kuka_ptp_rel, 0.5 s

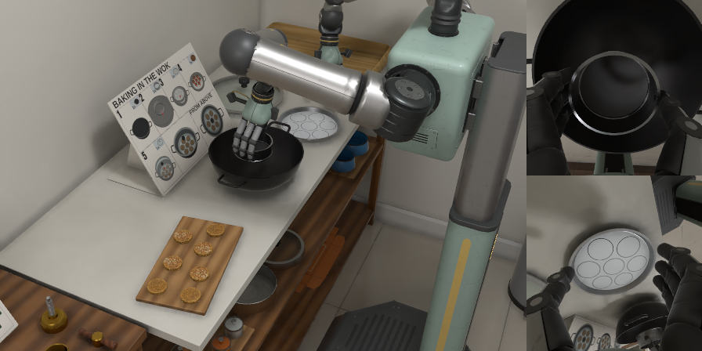R joints 112 66 -126 103 -68 21 -29, 456 -361 100, -11 28 -96, -90 38 21, 104, tips 0 -61 145, 23 60 146, 0 60 146, -23 60 146. L joints 107 17 -113 108 -69 0 -90, 510 53 126, 17 1 -98, 1 -100 -1, 104, tips 0 62 146, 23 -55 147, 0 -60 146, -23 -57 147. Torso joints 747. Base. Camera -202 1440 1150, 35 -72 -59, -89 -45 1

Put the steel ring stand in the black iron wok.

R: PTP_REL {A1 0.03, A2 0.08, A3 -0.01, A4 0.01, A5 -0.02, A6 0.00, A7 -0.07}
R: GRIP(104.4)
L: PTP_REL {A1 -1.95, A2 -1.22, A3 -0.86, A4 -1.00, A5 0.97, A6 -1.81, A7 0.19}
L: GRIP(89.3)
